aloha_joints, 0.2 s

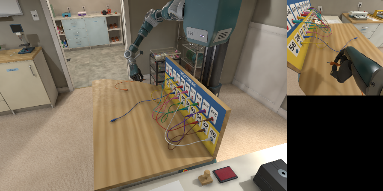R joints -43 74 -5 89 136 -54 -79, 208 -353 95, -39 37 -84, 69 72 0, 1, tips 18 34 107, 19 55 108, 7 45 63, -10 43 56, -22 42 51. Torso joints 858. Base. Camera 771 601 689, -43 -72 -55, -85 53 -4
[-0.744, 1.290, -0.091, 1.560, 2.382, -0.948, -1.374, 0.01, 0.018, 0.034, 0.107, 0.019, 0.055, 0.108, 0.007, 0.045, 0.063, -0.010, 0.043, 0.056, -0.022, 0.042, 0.051, 0.858, 0.000, 0.000, 0.000]

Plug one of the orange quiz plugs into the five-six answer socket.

[-0.638, 1.288, -0.234, 1.707, 2.215, -0.939, -1.317, 0.00, 0.019, 0.044, 0.102, 0.021, 0.046, 0.103, 0.007, 0.045, 0.063, -0.010, 0.043, 0.055, -0.022, 0.042, 0.050, 0.857, 0.000, 0.000, 0.000]
